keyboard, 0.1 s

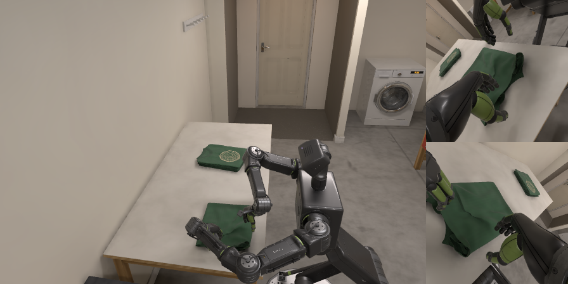R 120 1086 1066, 2 100 -6, -35 6 93, 55, tips 15 12 125, 21 82 126, 4 82 126, -13 82 122, -28 85 109. L -60 1125 994, 1 100 0, -60 1 -80, 60, tips 15 -10 125, 21 -84 125, 4 -85 125, -12 -85 122, -27 -87 109. Base. Camera 1201, -3 49 87, 100 6 0

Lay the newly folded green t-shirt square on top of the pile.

R> a2 f1 s4 z2 thumb 0 -1 0 little 1 1 0 L> a7 r5 w5 q2
